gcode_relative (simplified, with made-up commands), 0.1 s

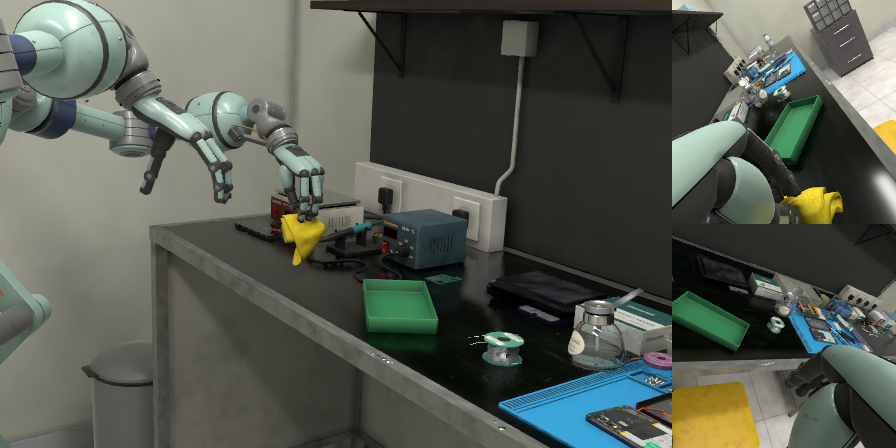R 482 15 227, 0 0 -100, 100 0 0, 96, tips 15 -12 123, 21 106 124, 4 106 125, -13 107 122. L 560 404 112, 12 -10 -99, -80 58 -15, 3, tips 14 -39 125, 25 -56 126, 7 -58 125, -10 -43 55. Camera 911 -1066 460, -18 95 -23, 98 20 4

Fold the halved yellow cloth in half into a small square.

T2 G91 G1 X5.1 Y-2.6 Z11.1 A-0.2 B-0.5 C-0.1 S0.0
